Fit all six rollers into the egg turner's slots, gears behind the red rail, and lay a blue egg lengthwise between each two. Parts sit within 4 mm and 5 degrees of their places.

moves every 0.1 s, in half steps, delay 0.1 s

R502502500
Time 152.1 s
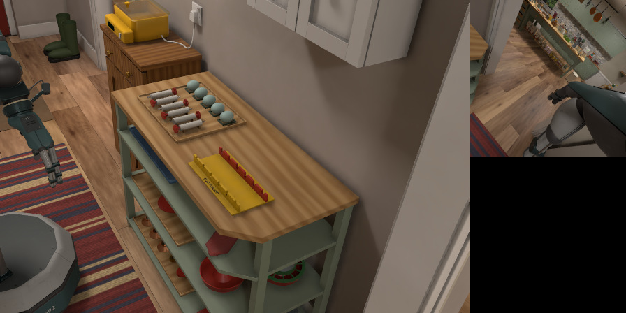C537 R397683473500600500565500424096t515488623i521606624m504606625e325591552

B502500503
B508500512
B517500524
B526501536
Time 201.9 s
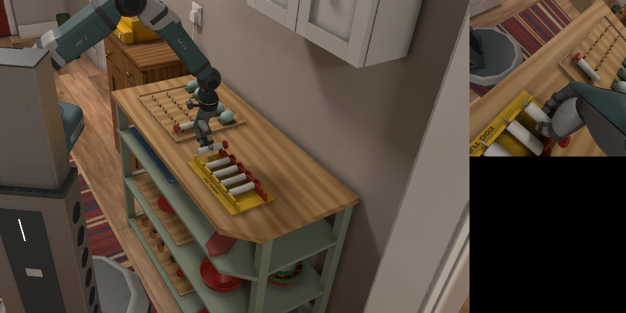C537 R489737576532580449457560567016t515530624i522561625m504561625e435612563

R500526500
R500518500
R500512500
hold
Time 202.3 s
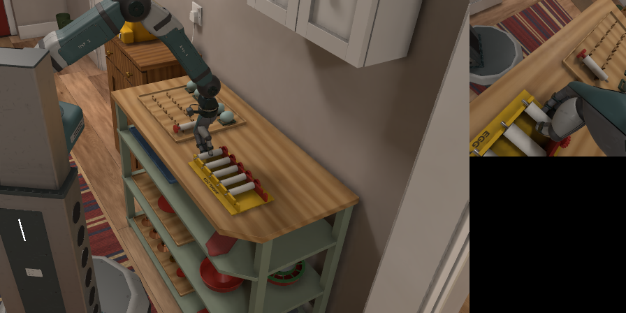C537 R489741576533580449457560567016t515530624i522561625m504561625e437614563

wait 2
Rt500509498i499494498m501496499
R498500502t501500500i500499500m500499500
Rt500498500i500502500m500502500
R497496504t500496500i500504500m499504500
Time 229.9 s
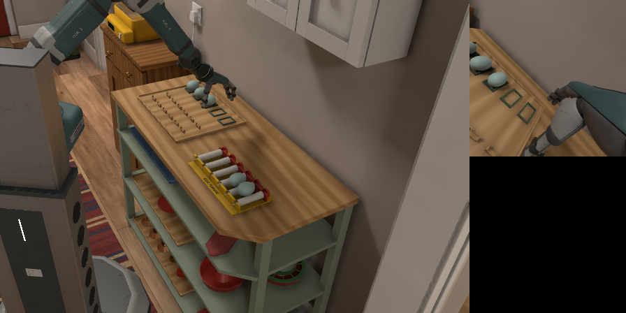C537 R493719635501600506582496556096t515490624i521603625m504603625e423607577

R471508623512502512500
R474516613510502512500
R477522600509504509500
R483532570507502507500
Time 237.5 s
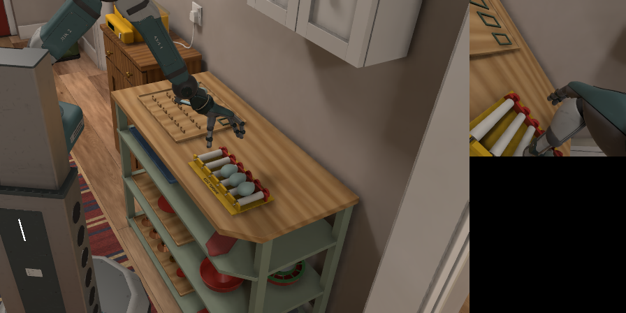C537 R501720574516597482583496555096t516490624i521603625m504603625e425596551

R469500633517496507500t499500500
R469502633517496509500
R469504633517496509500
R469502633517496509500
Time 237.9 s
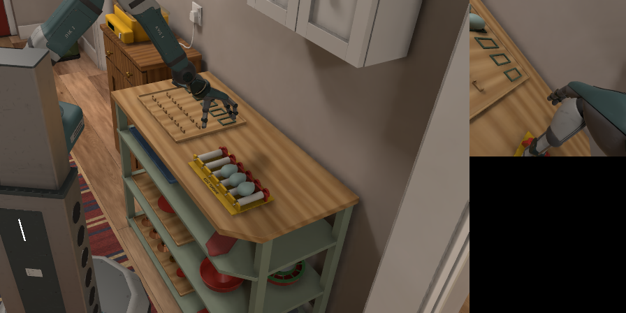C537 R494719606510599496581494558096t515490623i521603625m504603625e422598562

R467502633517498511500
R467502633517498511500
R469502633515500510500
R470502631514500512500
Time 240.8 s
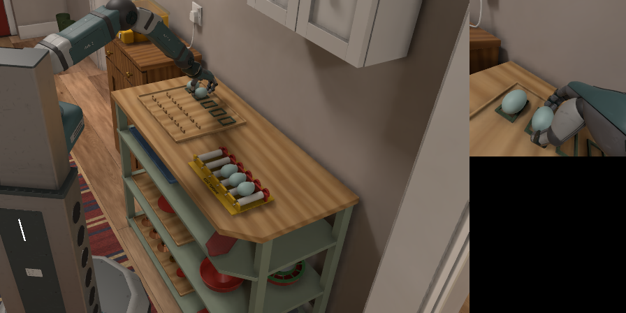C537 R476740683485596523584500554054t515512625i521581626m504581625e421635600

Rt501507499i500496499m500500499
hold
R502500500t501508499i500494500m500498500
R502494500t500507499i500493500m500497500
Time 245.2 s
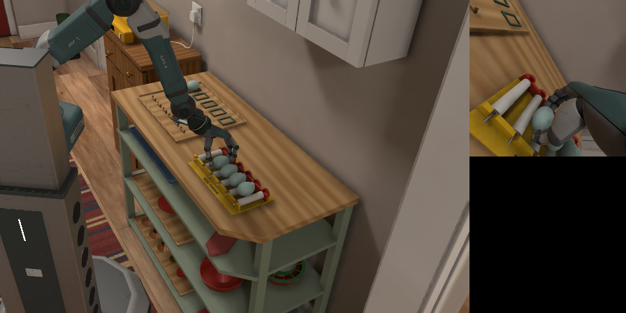C537 R500735560513596476586501552051t515514624i521580625m504580625e434605547

hold
R500504500t500506500i500495500
R500506500t500502500i500498500m500499500
Rt500499500i500501500m500501500
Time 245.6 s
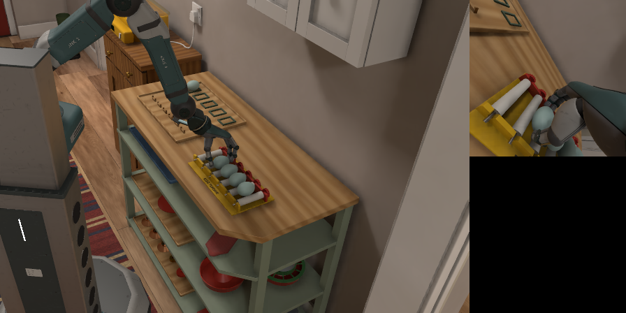C537 R500736560513596476586501552052t515513625i521580625m504580625e435605548

R500500500t500497500i500503500m500504500
R500486500t500495500i500505500m500506500
R499466504t500483500i500517500m500516501
R491442529504498501500t500480499i500520499m500519500
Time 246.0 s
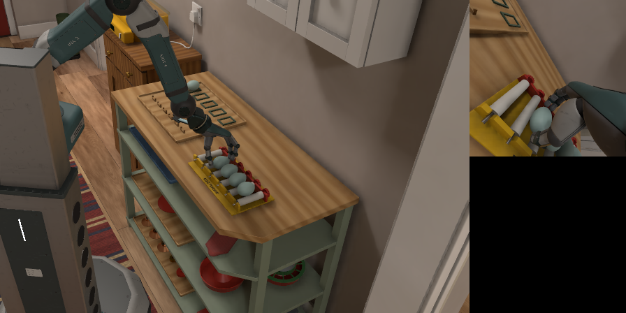C537 R500730561513596477585501552075t515502625i521592626m504592626e432602547

R484428562508496501500t500484499i500515499m500515500
R478444594512496504500
R472470617516494504500i500502500
R470488629517494505500m500501500
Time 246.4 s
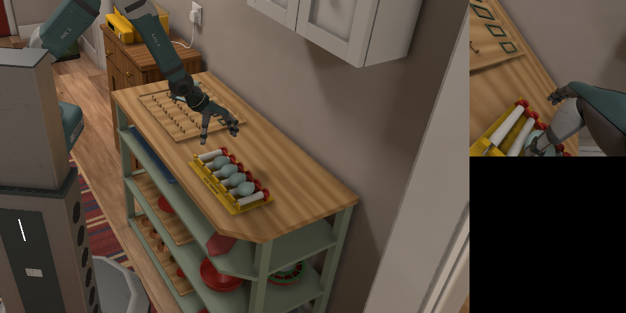C537 R496720579512598485584498555096t515491624i521603625m504603625e423595553

R467496635517494507500
R465502634517494507500
R467502635517496507500
R467502637517496509500
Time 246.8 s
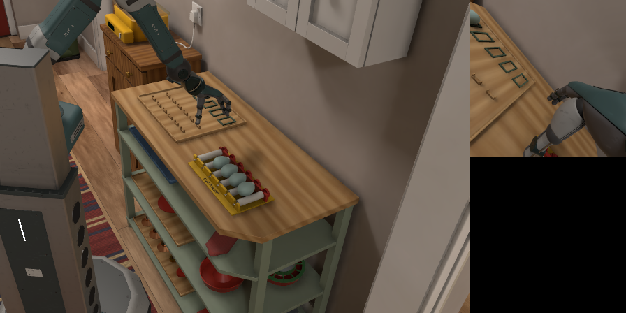C537 R489719607508600497582495557096t515491624i521603625m504603625e420597564

R465504636517498509500
R465504634517498511500
R467502637517498511500
R467502635515500510500
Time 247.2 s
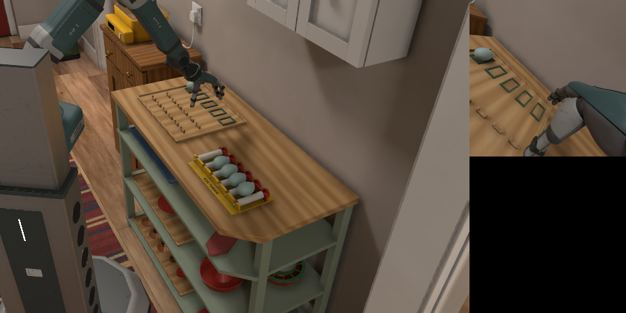C537 R482719637500600509581494558096t515491624i521603625m504603625e418602576

R466504632515500510500
R467504633514502512500
R467504633514502512500
R468504631514504512500
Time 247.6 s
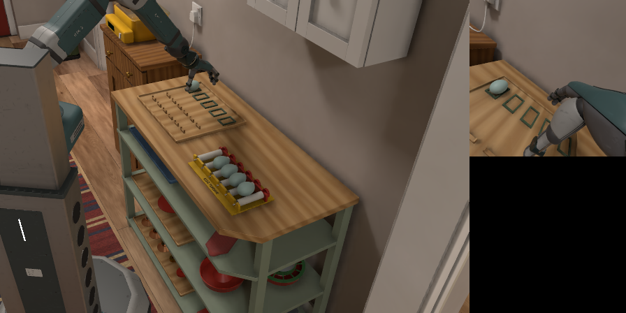C537 R474720669490598520582497557096t515491624i521603625m504603625e416611588

R468506627514504512500
R471514621512504512500
R473522609510504512500
R482534578509504507500
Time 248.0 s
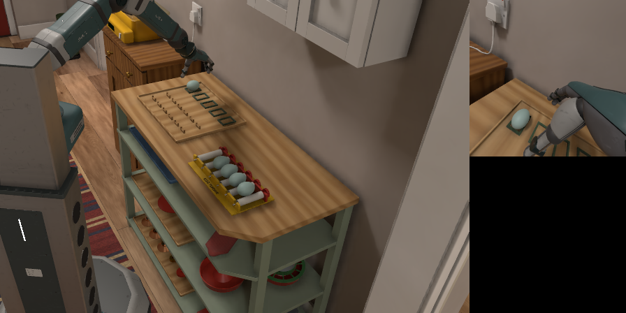C537 R469722692483595527584500554096t515491624i521603625m504603625e414624599

R491542547505502505500
R495534521504502503500
R499522506
hold
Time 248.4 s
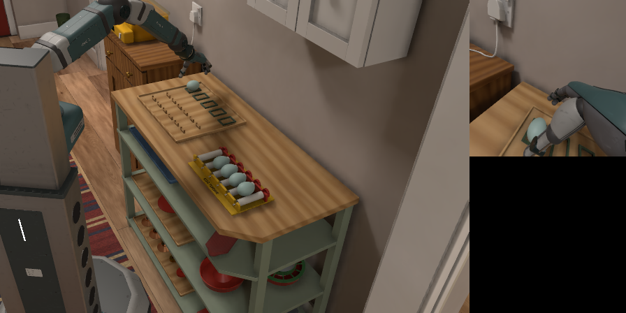C537 R467728698481594530585500553096t515491624i521603625m504603625e415633603

hold
hold
R500526498t500513501i500486501m500488500
R500548498
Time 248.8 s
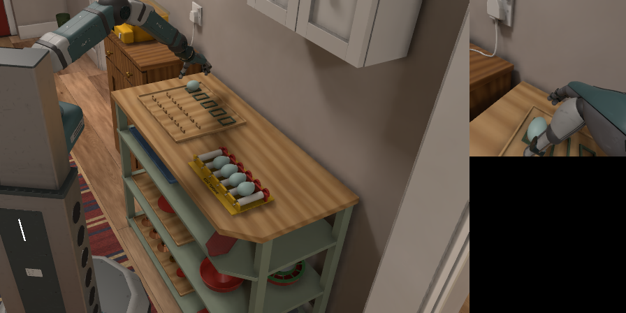C537 R467732698481594530585500553084t515497625i521595626m504597625e415634603

R502554498t500511500i500488500m500488500
R502546500t500508499i500491499m500488500
R500532500t500509500i500490500m500488500
R500518500t500502500i500499500m500499500
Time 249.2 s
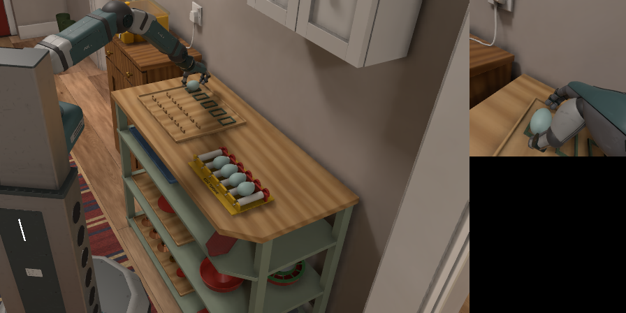C537 R467740698481594530585500553061t515508625i521584625m504584625e416641605

R500506500t500506500i500497500m500499500
Rt500503500i500497500m500498500
Ri500496500
Ri500499500m500499500
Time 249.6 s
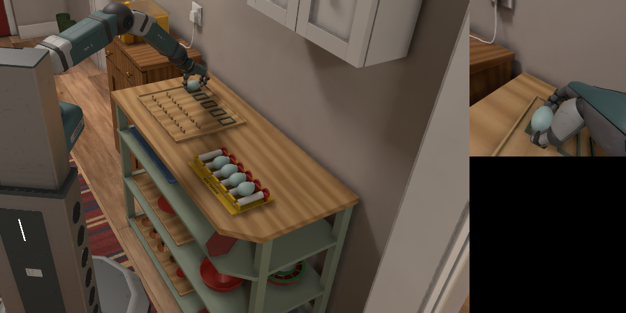C537 R467740698481594530585500553055t515511625i521581626m504581626e416641605

Rt500505500i500497500m500499500
Rt500508499i500495499m500499499
hold
R500500500t501508499i500493499m500497499
R500496500m500497500
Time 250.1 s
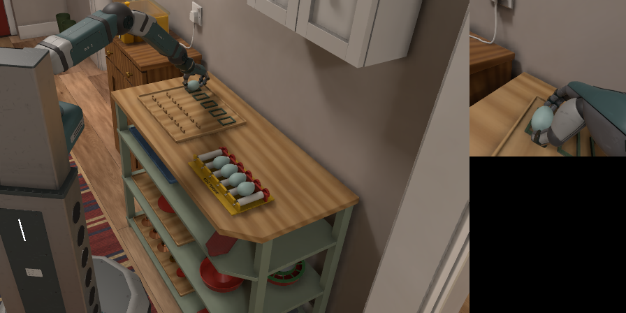C537 R467740698481594530585500553052t515514624i521580625m504580625e416641605

R500480500
R501462496
R505432481498500498500
R510412459497498495500
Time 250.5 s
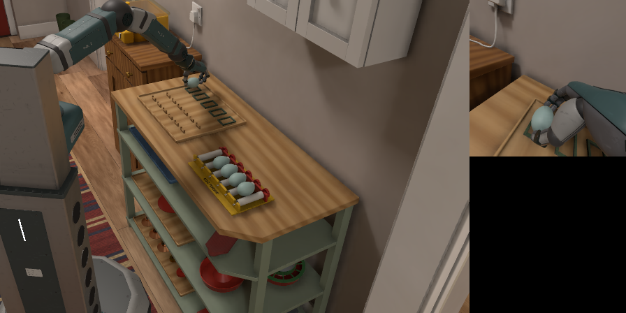C537 R467734697482594530585500553051t515513624i521580625m504579625e415633603

R515424425493496493500
R520450398489496490500
R524474382487496490500
R525488376488496488500
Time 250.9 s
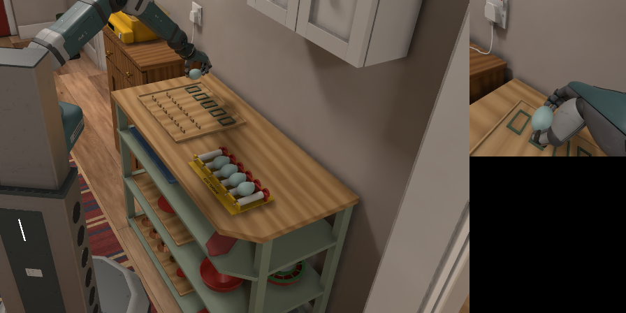C537 R472719676488596523583497555051t515513624i521580625m504579625e415614592

R525498374486496488500
R525502374485498490500
R528504373485498490500
R528504373485500490500
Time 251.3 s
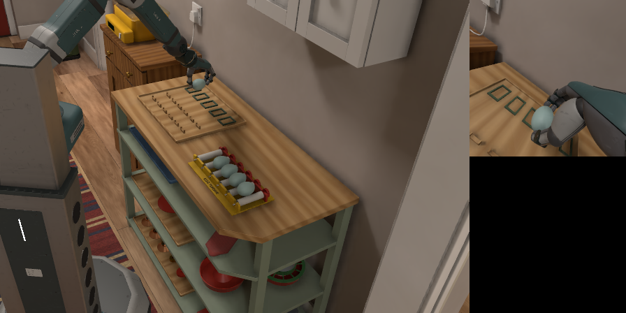C537 R478718649496599514582495557051t515513624i521580625m504579625e416604580

R528502373485500492500
R528502371485502492500
R530502371485502492500
R530504371483502493500
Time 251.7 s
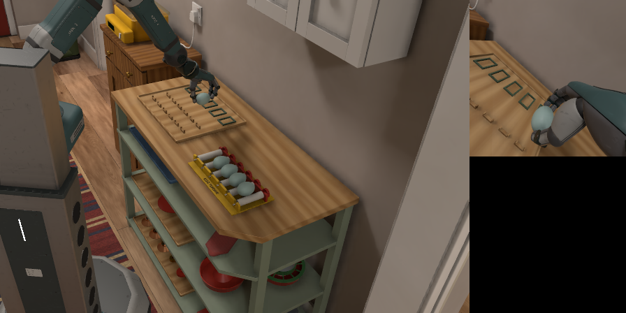C537 R482718624502600505582495557051t515513624i521580625m504579625e418598569

R528504373483504493500
R530502373485504494500
R530504373484504496500
R529508377484506496500
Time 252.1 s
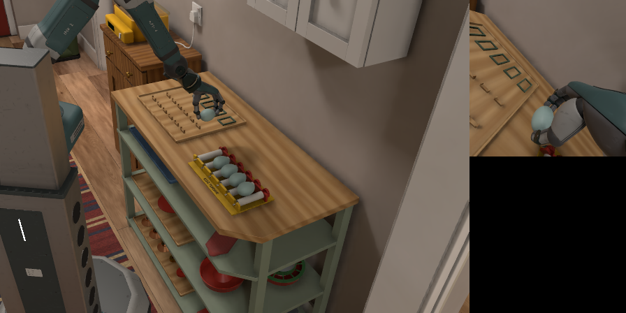C537 R488718598507600494583497555051t515513624i521580625m504579625e419594558

R528516383484506496500
R524522396486504498500
R517532426490504498500
R511538455494502499500
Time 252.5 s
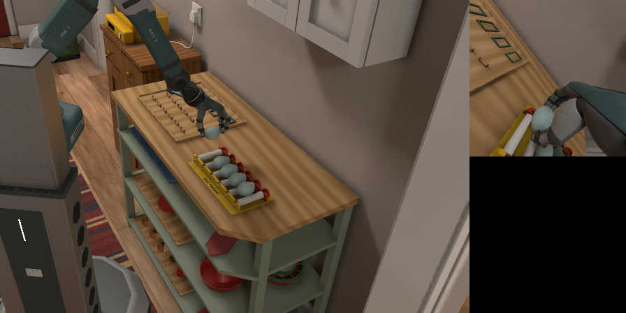C537 R493723573509598483586501552051t515513624i521580625m504579625e423595551

R506532477
R503520492
hold
R500504498
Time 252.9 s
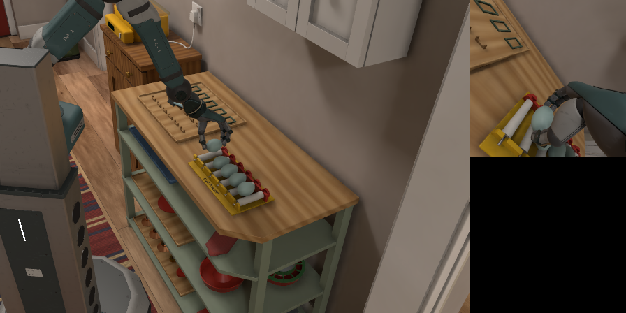C537 R494727571509598482586502552051t515513624i521580625m504579625e427598551

hold
hold
R500510500
R500518500
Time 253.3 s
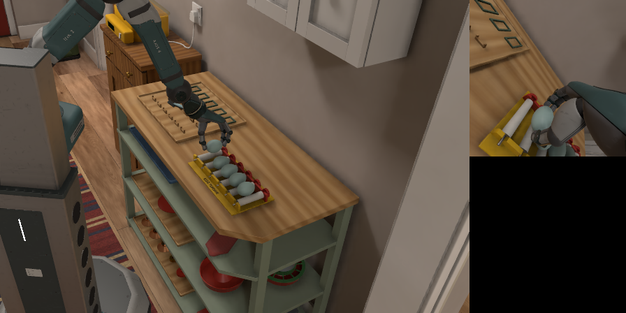C537 R494728570509598482586502551051t515513624i521580625m504579625e427598551

R500526500
R500528500
R498528500
R500524500
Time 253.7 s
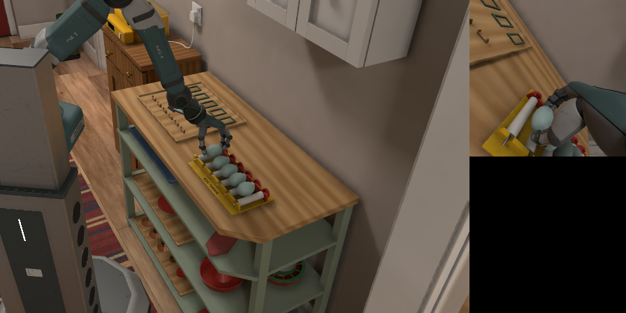C537 R494733570509598482586502551051t515513624i521580625m504579625e431602552

R500518500
R500510500
hold
hold
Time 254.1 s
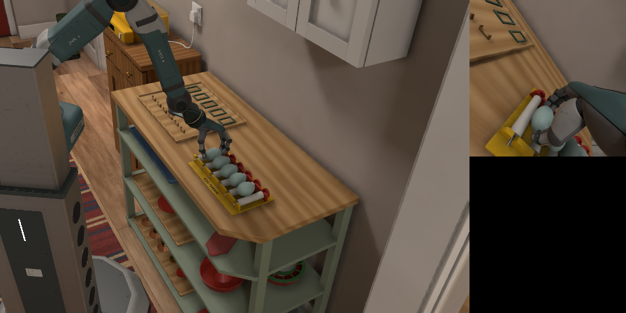C537 R494736570509598482586502551051t515513624i521580625m504579625e432604552

hold
R500504500t500504500i500497500m500499500
R500506500t499500500i500499500m500499500
Rt500498500i500502500m500502500
R500502500t500496500i500504500m500505500
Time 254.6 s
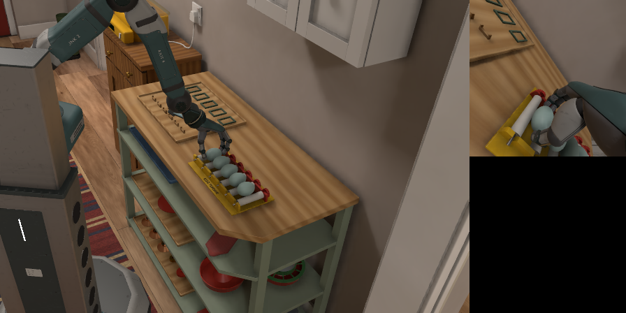C537 R494736570509598482586502551053t515512624i522581625m504579625e432604552

R500490500t500490500i500511500m500512500
R500472500t500478499i500521500m500522500
R494440499t500482499i500516500
R484416496
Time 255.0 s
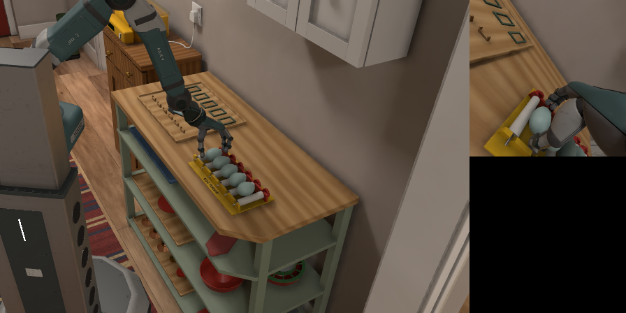C537 R494729570509598482586502551092t515493624i522600626m504600626e428599551

R463408488i500503500
R444414483
R436432482
R440452483
